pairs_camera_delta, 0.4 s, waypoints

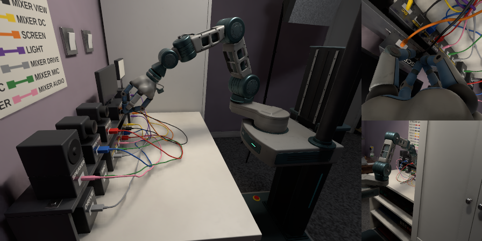R -222 -52 761, -66 72 19, 10 35 -93, 28, tips 0 -32 158, 9 0 156, 0 14 159, -9 0 156. Base. Camera 430, 1 -92 -40

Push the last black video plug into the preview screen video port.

position x=+49 y=-28 z=-14 rotation rx=-2.9 ry=+2.1 rz=+2.2 grip=+15 thumb thumb_x=+0 thumb_y=+2 thumb_z=+0 index index_x=+22 index_y=+0 index_z=+2 middle middle_x=+0 middle_y=+17 middle_z=-2 ring ring_x=-22 ring_y=+0 ring_z=+2 | base forward=+0 left=+0 turn_left=+0.0
